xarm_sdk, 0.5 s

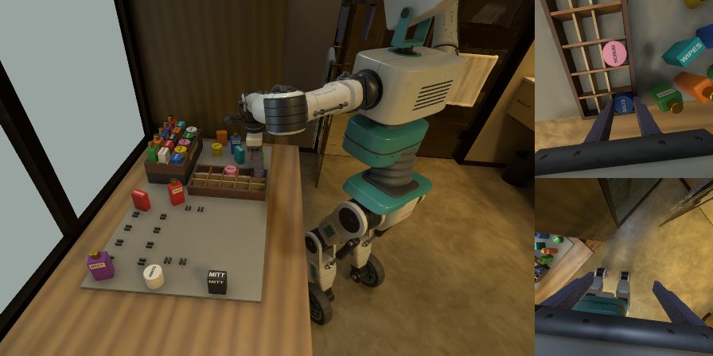R 362 -87 442, 0 0 -100, 0 -100 0, 128. L 213 424 65, -6 -9 -99, 81 -59 0, 41. Base. Camera -470 880 664, 64 -47 -61, -55 -83 6
right.set_servo_cartesian([362.3, -87.2, 441.9, -180.0, 0.0, 0.0])
right.set_gripper_position(850)
left.set_servo_cartesian([212.8, 423.6, 64.9, 179.8, 6.5, 54.0])
left.set_gripper_position(273)
base.move(0.0, 0.0, 0.0)

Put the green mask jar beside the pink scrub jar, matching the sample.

right.set_servo_cartesian([362.3, -87.0, 441.9, -180.0, 0.0, 0.0])
left.set_servo_cartesian([212.8, 423.6, 77.8, 179.8, 6.5, 54.0])
left.set_gripper_position(373)
